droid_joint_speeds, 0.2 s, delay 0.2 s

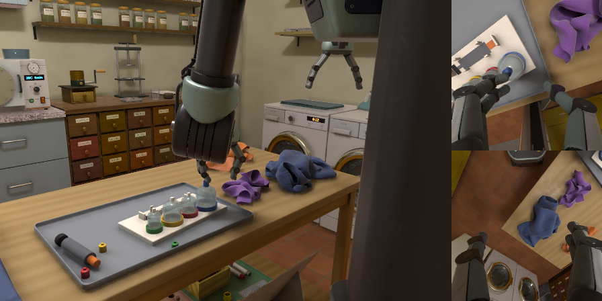R joints 61 -22 47 -11 -109 -74, 640 -29 342, 0 0 -100, 0 100 0, 126, tips 0 -75 146, 12 74 147, -12 74 147. L joints 1 9 103 8 -103 113, 424 291 112, 1 3 -100, 36 -93 -2, 56, tips 0 37 145, 12 -36 144, -12 -36 146. Torso joints 887. Base. Camera -465 210 429, 96 7 -27, 8 -100 2

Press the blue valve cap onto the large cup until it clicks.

[0.00, 0.00, 0.01, 0.00, -0.01, 0.00, 0.00, 0.000, 0.000, 0.000, 0.000, 0.000, 0.000, 0.000, 0.000, 0.000, 0.00, 0.00, 0.01, 0.01, -0.01, 0.00, 0.55, 0.000, 0.000, 0.000, 0.000, -0.005, 0.006, 0.000, 0.000, 0.000, -0.002, 0.000, 0.000, 0.00]
